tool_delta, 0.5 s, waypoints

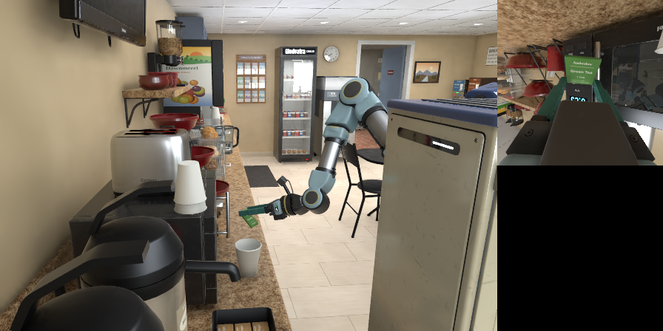R -7 444 1112, -87 29 39, -44 -12 -89, 54. Camera 1502, 0 25 97, 100 0 0

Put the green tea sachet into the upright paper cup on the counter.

R496600458440467485499
